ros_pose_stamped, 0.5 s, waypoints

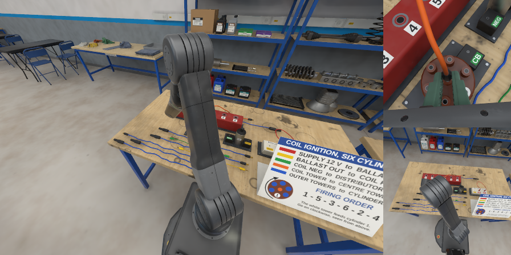R 501 205 117, 37 -47 -80, -77 -64 2, 13. Base. Head 22 44. Camera -93 32 658, 67 26 -70, 37 -93 0
pose: {position: {x: 0.5013, y: 0.2046, z: 0.1170}, orientation: {x: 0.861, y: -0.398, z: 0.282, w: 0.143}}
gripper: {position: 0.0135}
base: {forward: 0.0000, left: 0.0000, turn_left: 0.000}
head: {pan: 0.377, tilt: 0.772}

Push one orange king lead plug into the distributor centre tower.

pose: {position: {x: 0.5013, y: 0.2049, z: 0.1000}, orientation: {x: 0.858, y: -0.403, z: 0.287, w: 0.139}}
gripper: {position: 0.0002}
base: {forward: 0.0000, left: -0.0002, turn_left: 0.000}
